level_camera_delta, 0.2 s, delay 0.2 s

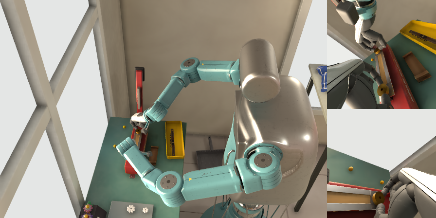R -113 1247 1110, 0 100 1, -75 0 66, 7, tips 13 31 106, 18 62 107, 6 44 64. L -137 1245 953, 0 100 0, 15 0 -99, 12, tips 19 -28 107, 20 -65 109, 6 -45 62. Base. Camera 2119, 0 70 71, 100 0 0

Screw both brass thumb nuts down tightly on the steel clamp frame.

R498500498500500500517t503485500i498516499m500500506 L499500500500500500514t497512500i497488499m500502507 B500500500
